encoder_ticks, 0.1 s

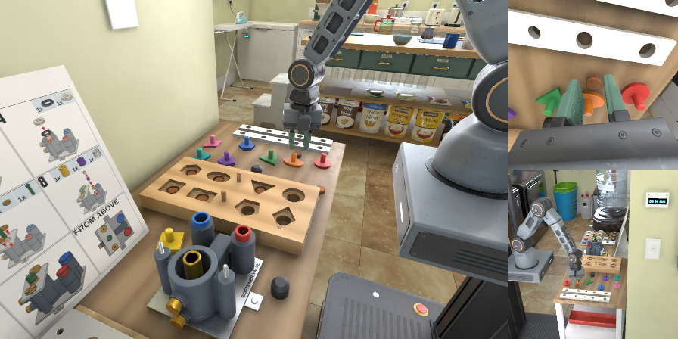R joints 15 30 122 0 28 56, 425 -96 41, 0 0 -100, -94 -34 0, 29. Torso joints 511. Base. Camera 302 573 380, 30 -79 -54, -93 -36 2
2214,2388,3436,2043,2370,2687,29,511,0,0,2048

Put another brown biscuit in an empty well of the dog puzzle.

2214,2420,3433,2042,2339,2688,29,511,0,0,2048
